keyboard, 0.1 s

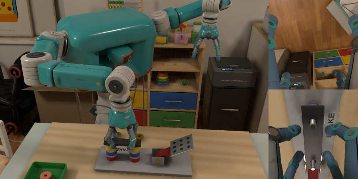R -46 592 708, -1 100 0, 77 0 63, 54, tips 0 -34 123, 33 0 123, 0 33 123, -33 0 123. L 311 502 1196, 0 100 0, -86 0 -52, 126, tips 0 73 123, 73 0 123, 0 -73 123, -73 0 123. Camera 684, -1 50 87, 100 2 0

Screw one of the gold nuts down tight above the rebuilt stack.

R> z3
